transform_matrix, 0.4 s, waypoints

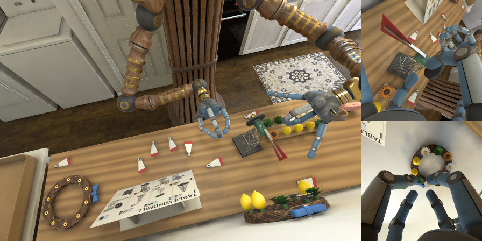R 622 -52 1037, 100 6 -2, -5 96 26, 32, tips 0 -26 178, 27 0 179, 0 26 179, -27 0 179. L 674 200 1110, 4 -76 -65, 5 -64 76, 30, tips 0 24 163, 146 0 158, 0 -25 163, -146 0 157. Base. Camera 895 -225 1754, -47 2 -88, 21 97 -9
right matrix: -0.029 -0.051 0.998 0.622 0.256 0.965 0.057 -0.052 -0.966 0.257 -0.015 1.037; gripper: 0.032; thumb: 0.000 -0.026 0.178; index: 0.027 0.000 0.179; middle: 0.000 0.026 0.179; ring: -0.027 0.000 0.179
left matrix: 0.998 0.048 0.038 0.674 0.060 -0.643 -0.763 0.200 -0.012 0.764 -0.645 1.110; gripper: 0.030; thumb: 0.000 0.024 0.163; index: 0.146 0.000 0.158; middle: 0.000 -0.025 0.163; ring: -0.146 0.000 0.157
base: 0.000 0.000 0.000

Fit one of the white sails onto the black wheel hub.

right matrix: -0.026 -0.052 0.998 0.617 0.255 0.965 0.057 -0.051 -0.967 0.256 -0.012 1.040; thumb: 0.000 -0.026 0.179; index: 0.026 0.000 0.180; ring: -0.026 0.000 0.179
left matrix: 0.998 0.045 0.041 0.669 0.060 -0.642 -0.764 0.202 -0.008 0.765 -0.644 1.114; thumb: 0.000 0.024 0.162; index: 0.145 0.000 0.158; middle: 0.000 -0.025 0.162; ring: -0.146 0.000 0.158
base: 0.014 -0.007 0.003
